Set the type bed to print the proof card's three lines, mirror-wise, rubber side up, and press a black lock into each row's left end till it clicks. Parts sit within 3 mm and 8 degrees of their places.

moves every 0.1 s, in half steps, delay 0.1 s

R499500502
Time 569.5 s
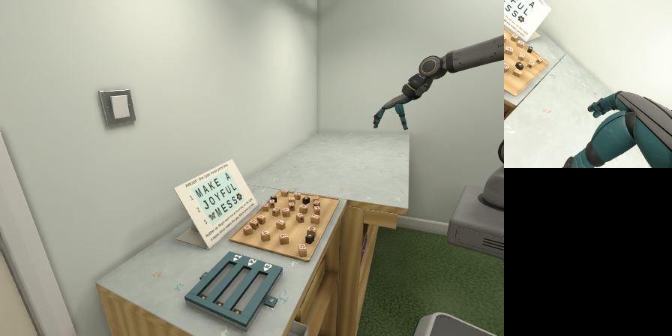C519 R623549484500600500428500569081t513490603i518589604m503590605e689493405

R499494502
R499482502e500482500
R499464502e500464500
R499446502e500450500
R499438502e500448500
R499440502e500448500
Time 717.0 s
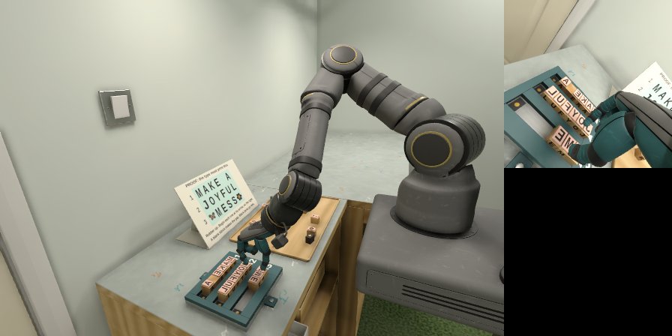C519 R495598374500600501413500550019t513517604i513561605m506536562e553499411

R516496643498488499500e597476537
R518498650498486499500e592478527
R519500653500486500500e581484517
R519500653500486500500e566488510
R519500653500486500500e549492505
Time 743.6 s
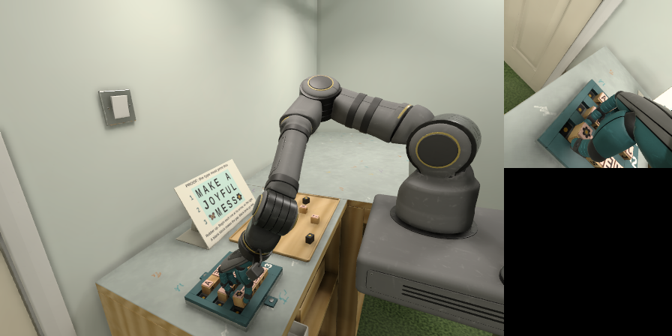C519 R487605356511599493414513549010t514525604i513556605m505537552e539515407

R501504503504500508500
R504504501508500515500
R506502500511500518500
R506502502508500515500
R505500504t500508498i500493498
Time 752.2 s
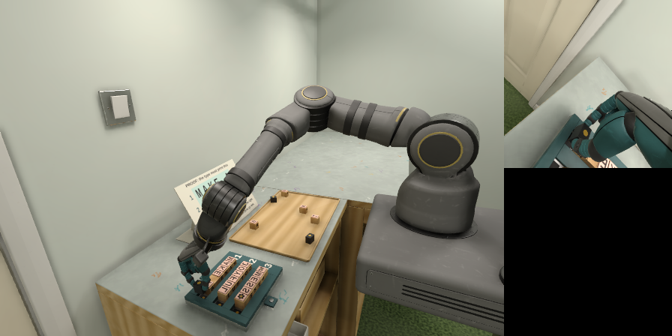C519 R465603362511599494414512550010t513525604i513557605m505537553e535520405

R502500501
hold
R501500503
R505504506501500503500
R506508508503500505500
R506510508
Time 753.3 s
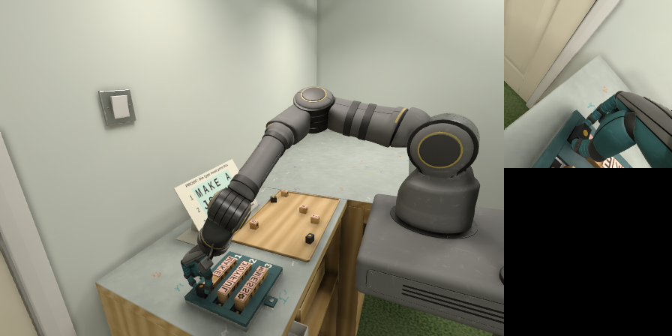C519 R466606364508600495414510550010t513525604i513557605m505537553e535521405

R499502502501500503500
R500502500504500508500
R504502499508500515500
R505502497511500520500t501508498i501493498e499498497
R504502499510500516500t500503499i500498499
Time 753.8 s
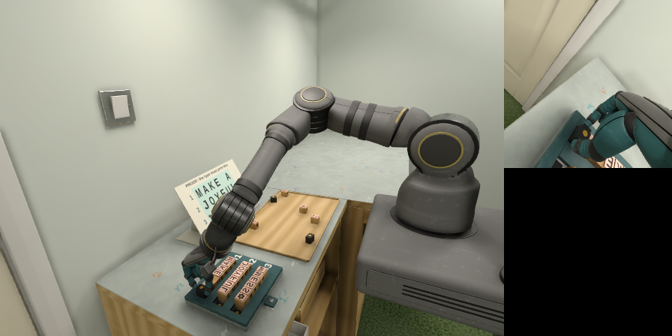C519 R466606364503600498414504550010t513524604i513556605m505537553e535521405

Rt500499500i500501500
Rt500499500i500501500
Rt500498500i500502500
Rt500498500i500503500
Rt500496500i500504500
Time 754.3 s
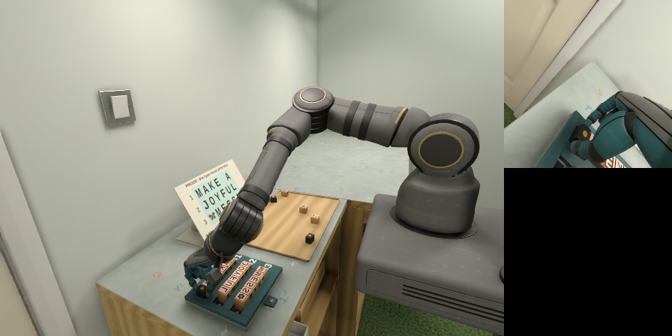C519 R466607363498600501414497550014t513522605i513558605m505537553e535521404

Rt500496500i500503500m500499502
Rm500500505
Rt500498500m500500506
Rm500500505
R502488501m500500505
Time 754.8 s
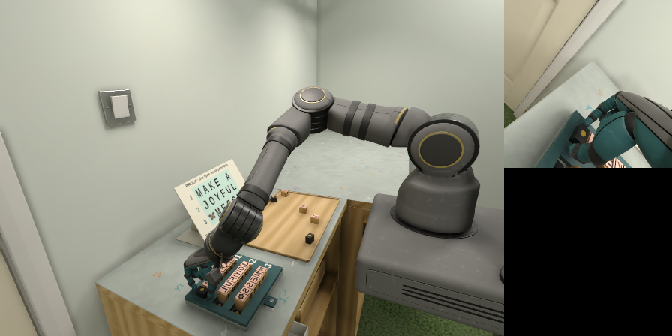C519 R466607363498600501414498550019t512518605i513561605m505537558e535521404

R502474501
R506462506500506500500
R517458514500512500500
R535460528498528499500
R560468544498544499500e525474520
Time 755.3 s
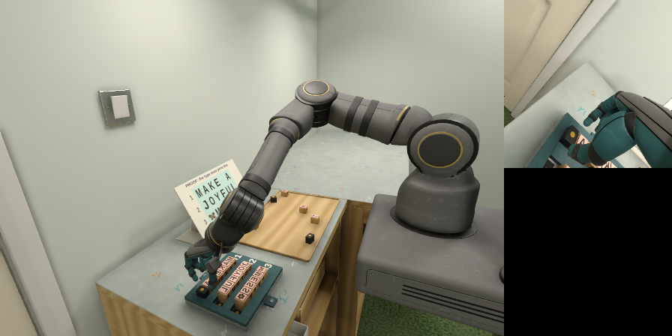C519 R468600365498600501416497554019t512517605i513562605m505537562e536517405

R584480560498564499500e528480525
R605490575501580498500e529484528
R618496585501590498500e534486532
R625498589501596498500e537488535
R629500590501598498500e546490541
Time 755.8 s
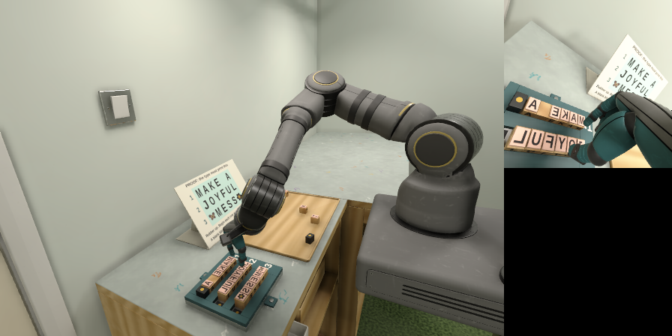C519 R491597381499600501461499592019t512517605i513562605m505537562e544512412

R628500592501598498500e551492543
R628500592499598497500e563492547
R627502590499596497500e572492550
R622506586498592499500e579496548
R614510579500586500500e579498541
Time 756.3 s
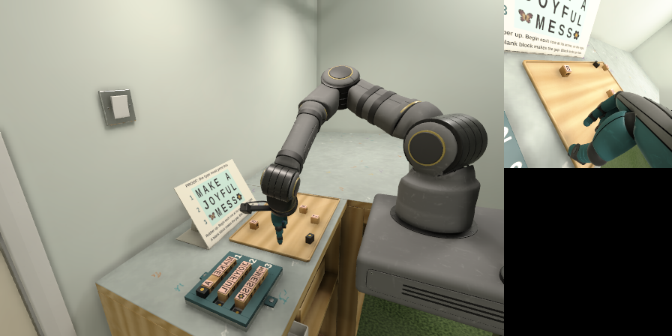C519 R515597398500600500524500597019t512517605i513562605m505537562e555510420

R596516568501574498500e569500534
R579520556501560498500e557504526
R555522538501542498500
R535520523500526500500
R517512512500514500500
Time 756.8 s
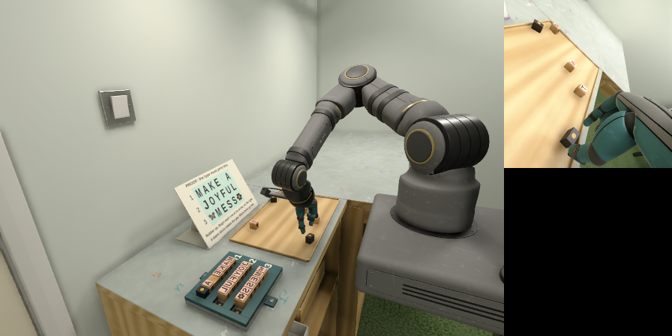C519 R534601411500600500567500574019t512517605i513562605m505537562e570511428

hold
R501502503
hold
hold
R500516500500502500500
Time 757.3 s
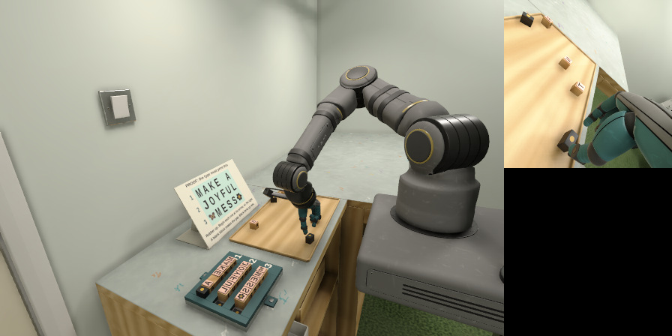C519 R535602411499600500569500572019t512517605i513562605m505537562e571511428

R500534500500504500500t500503500i500498500
R500542500t500505500i500496500
R499538502500502500500t500505500
R500524500t500505500i500496500
Rt500504500i500496500
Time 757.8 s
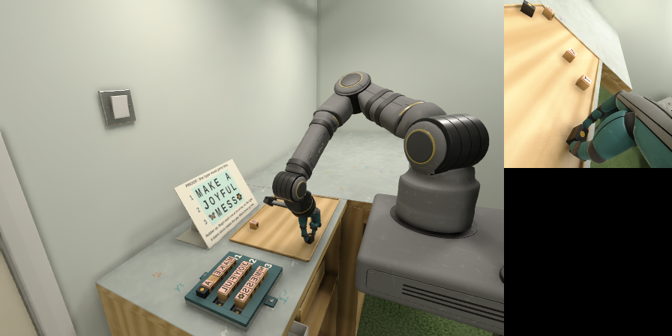C519 R535610411500600500571500571013t513522605i513558605m505537562e567515429

Rt500504500i500496500
Rt500502499i500498499
R499494502t501506498i501495498m500500499
R499484502t501510497i502491498m500500497
R498466499500498500500e515482498
R494450494500494500500i501491498m500500497e516474495
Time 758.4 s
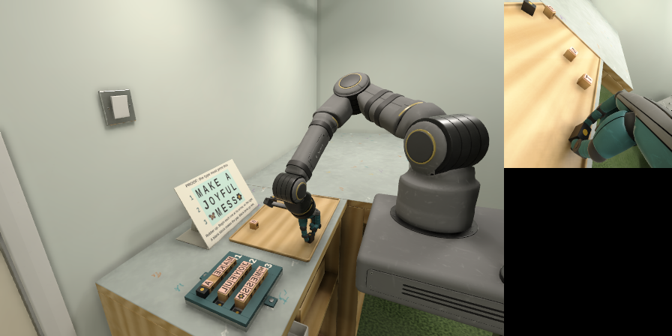C519 R535609411500600500571500571010t513524604i513557605m506537561e568515429

R477446478498480499500i501490498m500500497e503472490
R459450464497464501500i501490497e486476485
R434462442496442501500t501510497m500500497e459484477
R413472423495424503500e440494471
R397484407495410503500e424502462
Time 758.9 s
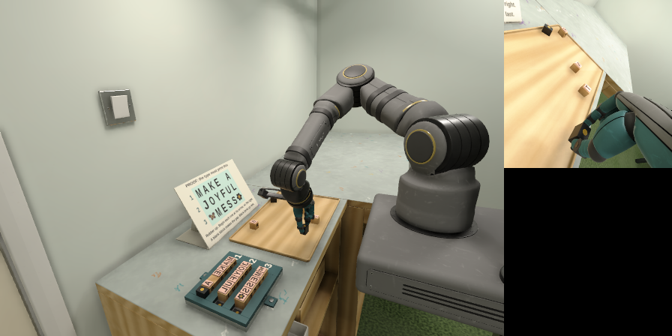C519 R528599406499600499556502583010t513524604i513556605m506537556e567510426

R385492397493400502500m500500498e423508459
R383498392491396501500e428510456
R380500389492394500500e434512456
R380500389492392500500e442514459
R379500391492394500500e447518461
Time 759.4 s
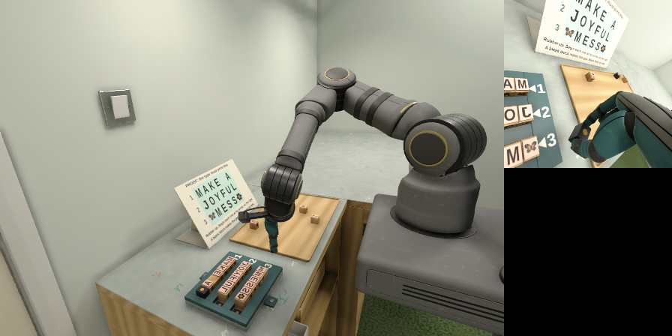C519 R504597384502600494487506599010t513524604i513556605m506537554e550511417

R385500397492400498500e454518465
R397500407494408498500e460522467
R414502425496424499500
R434504442496442499500
R457510464496462499500
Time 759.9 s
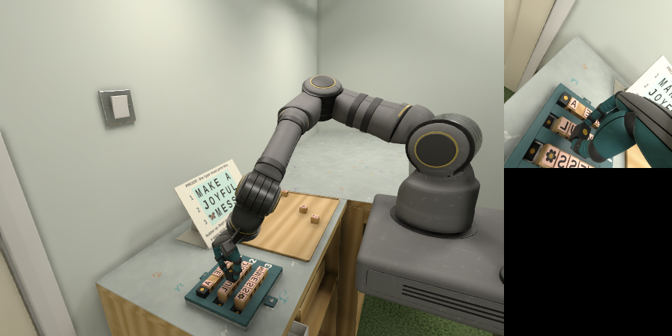C519 R481597362509599493425511565010t513524604i513556605m506537554e540515409

R475520480496478501500
R488528492497490501500
R496532499
R499524502
hold
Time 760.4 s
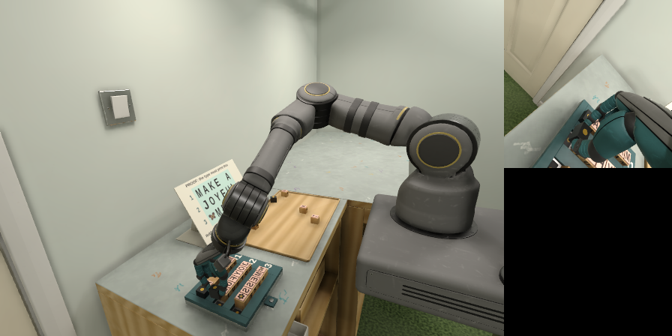C519 R475601357511599494414512550010t513524604i513556605m506537554e537519406

hold
hold
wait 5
R505502506500502500500
R505508510502506501500
R505510510
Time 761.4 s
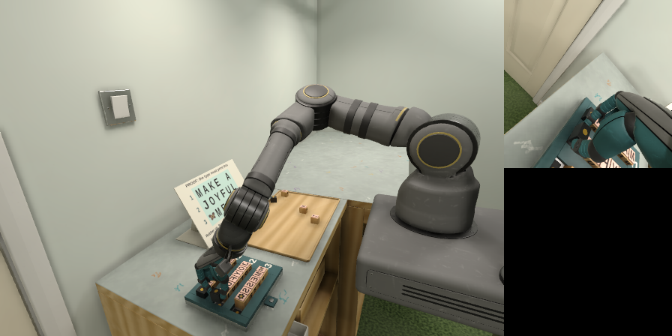C519 R476604358510599494415512551010t513524604i513556605m506537554e537520406

R505510506
R501508503
hold
R497502503
R497502503
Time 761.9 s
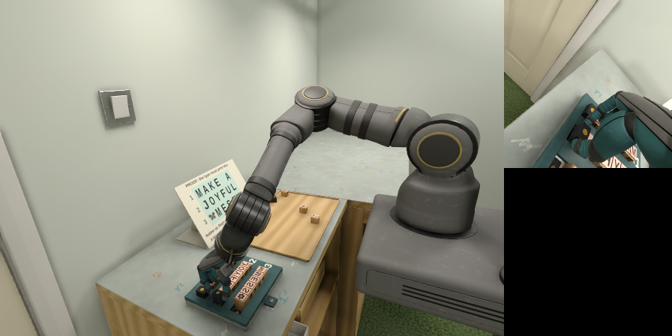C519 R476605358510599494416512553010t513524604i513556605m506537554e536520406

R499502502501500503500
R502502501504500508500e498504499
R504502499508500515500
R507502498509500518500t501507498i500493498m500501499
R505502497508500515500t500503500i500498500m500500499
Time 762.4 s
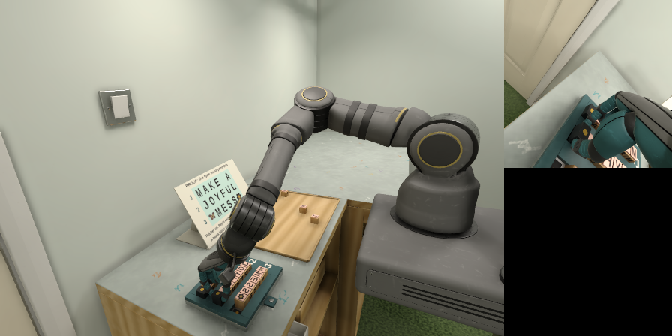C519 R476606358505600497415506553010t513524604i513556605m506537554e536521406

R503502499t500499500i500501500m500499500
Rt500499500i501501500m500499501
Rt500498500i500502500m500500501
Rt500498500i500502500
Rt500497500i500503500
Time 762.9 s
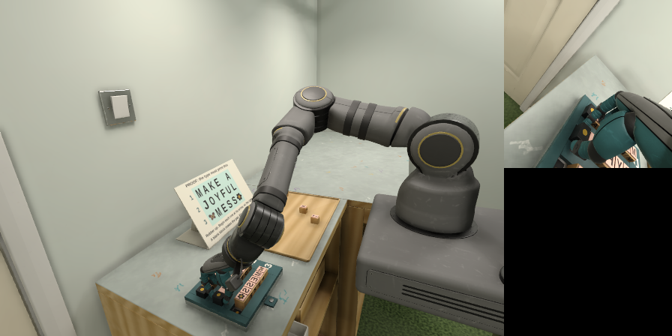C519 R476607358500600500415500553014t513522604i513559605m506537554e535520405

Rt500496500i500502500m500500502
Rm500500505
Rt500497500
R501498503m500500505
R501486503i499501500m500500504
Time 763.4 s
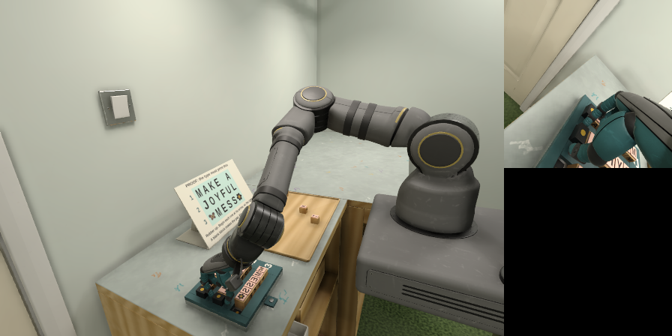C519 R476607358500600500415500553018t512518604i513561605m506537558e535520405

R501474503
R503462509
R507458519500498500500
R514460544500494500500m500500501e539468535
R522468572500492500500e559470554
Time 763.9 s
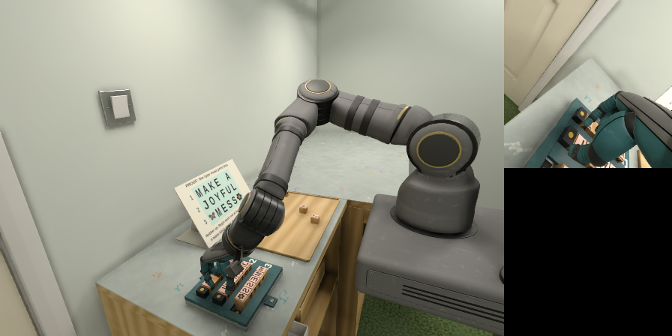C519 R477599361500600500415500552019t512517604i512562605m506537562e539515408

R532480604500488500500e581468569
R542490628500486500500e601466573
R547498645501484498500e616466570
R550500650501482498500e624468560
R549500651500482500500e624470545
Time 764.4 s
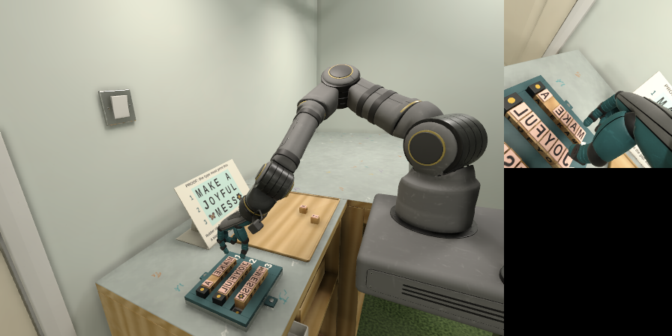C519 R484597385500600500410500544019t512517604i512562605m506537562e555509420

R547498651500482500500e617470528
R549500653498482499500e605470514
R549500653500482500500e588468500
R549500653500482500500e561462486
R546502646499482497500e522452469
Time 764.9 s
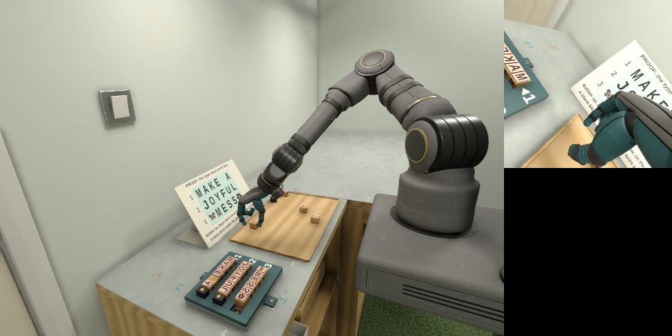C519 R495597417500600500405500531019t512517604i512562605m506537562e580503426

R538502621500486500500e478444456
R525498594501490503500e432436435
R517494572501492503500e425450437
R513490567502492501500
R518494569500492500500
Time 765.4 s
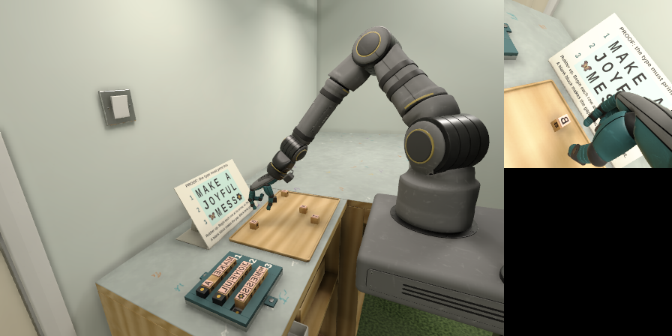C519 R502597442500600500402500521019t512517604i512562605m506537562e572490414

R530498593500490500500
R540500621500486500500
R546504636501484498500
R545510631501484498500
R538516612501486498500
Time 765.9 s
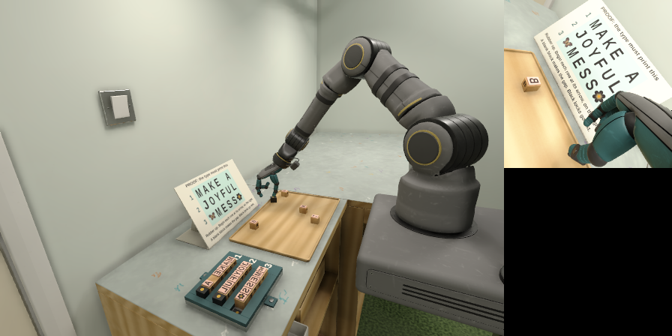C519 R509597463500600500401500512019t512517604i512562605m506537562e569495417

R530520591500490500500
R520520563500494500500
R513520540502496501500
R507514519
hold
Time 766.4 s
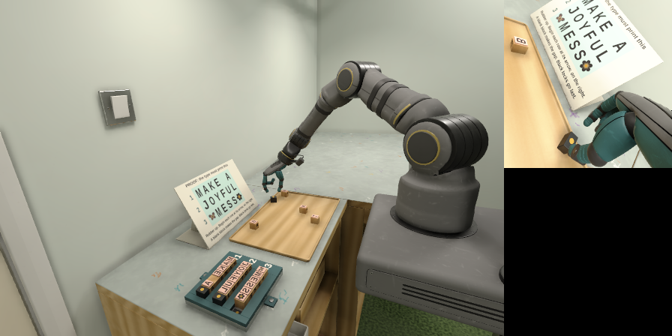C519 R515602480500600500400500505019t512517604i512562605m506537562e569507426

R499500502
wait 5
R498500499
hold
hold
R500516500
R501534498500502500500t500502500i500498500
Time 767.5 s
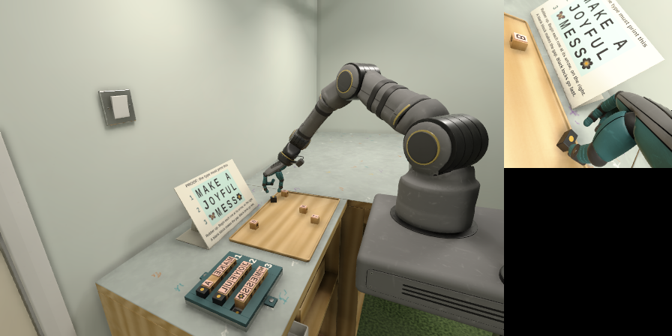C519 R514602480500600500400500505019t512517604i512562605m506537562e569508426

R501542498t500505500i500496500
R500538500i500496500
R500524500t500504500i500496500
Rt500504500i500496500
Ri500496500
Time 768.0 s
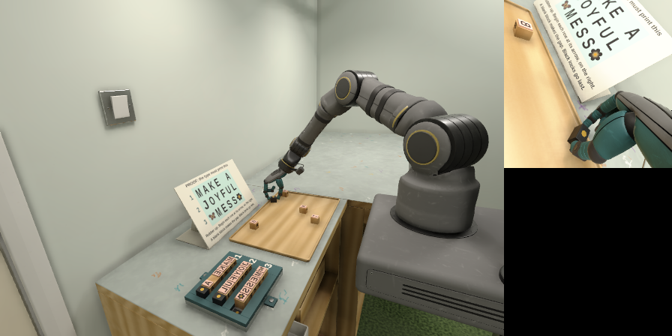C519 R514609480500600500400500506013t513522604i512557605m506537562e568512428

Rt501500500i500499500
R500494500t500504499i501495499m500500499
R500484500t501508498i502491498m500500497
R499464497t501510497i502490497
R497450491498496499500t501511497i502489497m500500497
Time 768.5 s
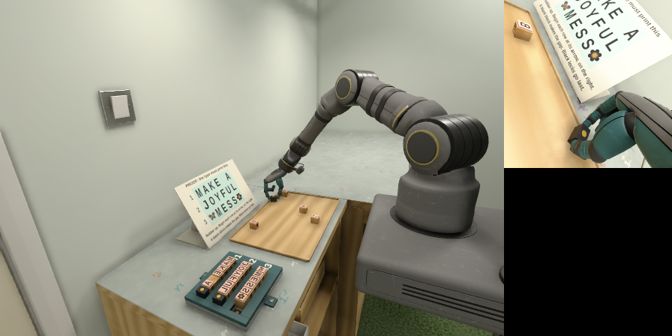C519 R514608480500600500400500506011t513523604i513555605m506537561e569511428

R492444472499484497500i501490497m500500497
R489450448499468497500
R481462419501450498500m500500497
R475476392501434498500
R468488368501420496500e475472471
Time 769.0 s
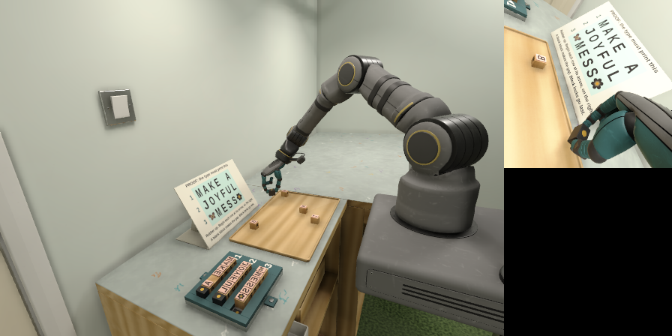C519 R511597467501600501402501480010t513523604i513555605m506537556e568502422

R466496355501412496500m500500498e466478468
R465500349501410496500
R464500346501408496500
R464500346501408496500m500501498
R464498346501408496500
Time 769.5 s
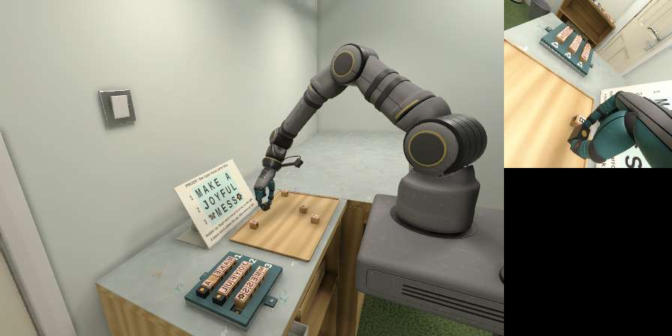C519 R504597435502600504436505424010t513523604i513555605m506537554e560498415

R466500347503408497500
R466500347503408497500
R468500348503408499500
R467498349503408499500
R467498349504408499500
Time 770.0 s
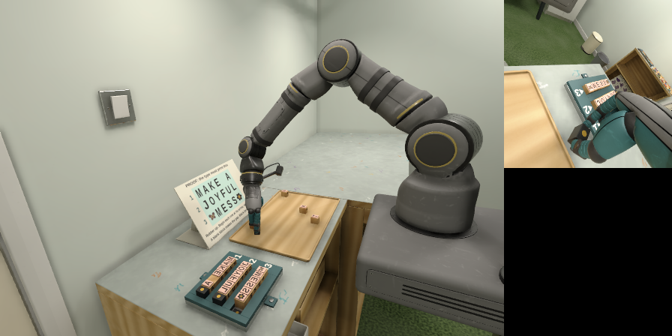C519 R496597402500600508500508400011t513523604i513555605m506538553e549497405

R465498349504408501500
R465500349504410501500
R467500351501412503500
R471500359501416503500e443530419
R475498373501424503500
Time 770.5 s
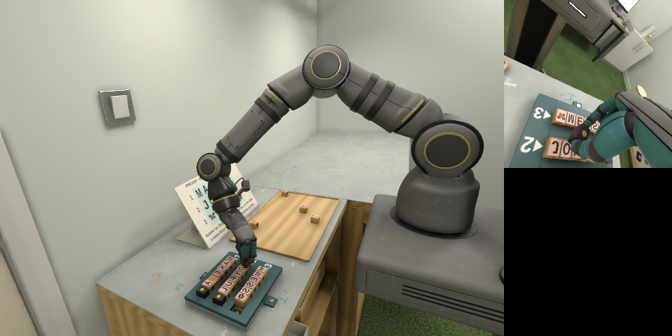C519 R489597369493599508562510422011t513523604i513555605m506538553e536502391

R480498397503436503500
R485500422501452503500
R489508448501468503500
R492518470499482502500
R496528486500492500500
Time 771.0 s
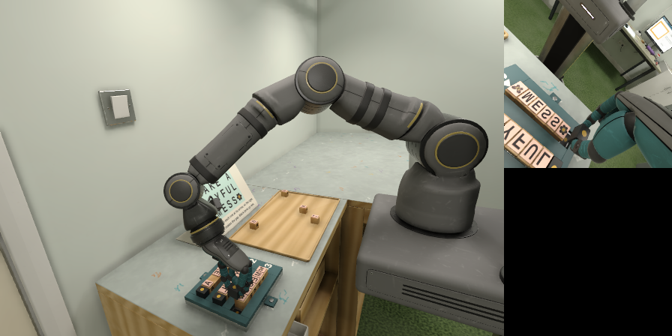C519 R485598353489599507585512448011t513523604i513555605m506538553e531507380

R499532497
R502524501
hold
R501502503
hold
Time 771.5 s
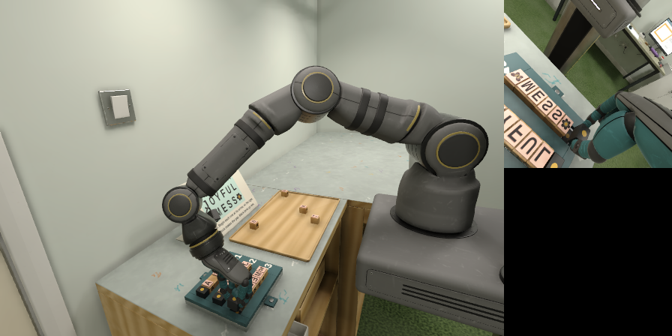C519 R485603352489599506586512450011t513523604i513555605m506538553e529511379

hold
hold
hold
R501498503
R503498503
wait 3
R503502505499500497500
R504506508497502495500
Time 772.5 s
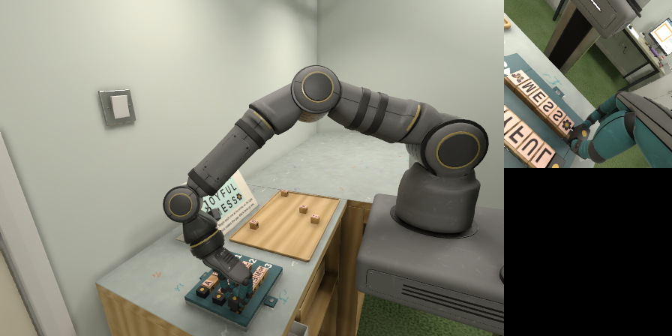C519 R485603352490599506586512450011t513523604i513555605m506538553e529511379

R504508508
R503508505
R501506503
R501506503
R504504501
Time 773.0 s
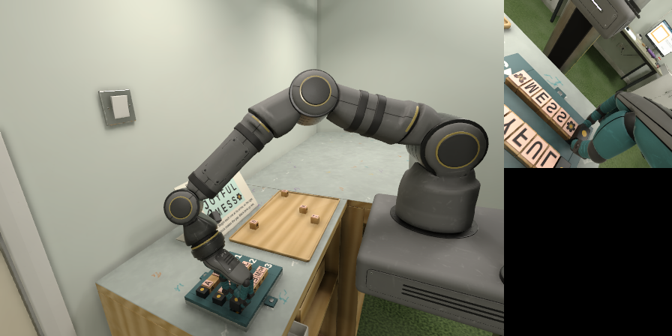C519 R486605353492600505585510449011t513523604i513555605m506538553e528513380

hold
R502502501499500497500
R499504502496500492500
R497506503492500487500
R494504505489500482500t501508498i501493498
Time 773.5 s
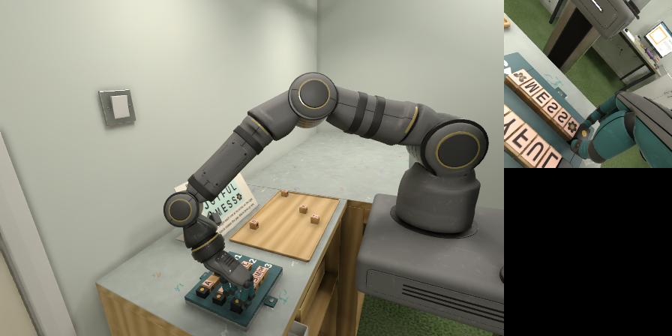C519 R486606353495600503586506449011t513523604i513555605m506538553e527515380

R494504505490500484500t500503500i500497500
Rt500499500i500501500
Rt500499500i500501500
R502500501t500498500i500501500
Rt500497500i500502500
